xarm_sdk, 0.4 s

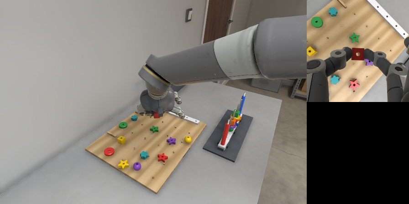R 751 -31 166, 26 -51 -82, -81 -58 10, 19, tips 0 -22 176, 30 95 176, 0 20 178, -30 95 176. Base. Camera 469 536 595, 40 -76 -52, -88 -47 1
arm.set_servo_cartesian([750.8, -31.0, 165.6, 172.9, -34.3, -50.1])
arm.set_gripper_position(105)
arm.move_thumb(0.0, -22.4, 175.7)
arm.move_index(30.3, 95.3, 176.1)
arm.move_middle(0.0, 19.6, 178.0)
arm.move_ring(-30.3, 95.0, 176.3)
base.move(0.0, 0.0, 0.0)

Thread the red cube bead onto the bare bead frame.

arm.set_servo_cartesian([669.4, -76.2, 188.3, 171.9, -34.3, -65.6])
arm.set_gripper_position(22)
arm.move_thumb(0.0, -12.7, 172.6)
arm.move_index(30.3, 95.1, 176.3)
arm.move_middle(0.0, 4.7, 172.9)
arm.move_ring(-30.3, 95.4, 176.2)
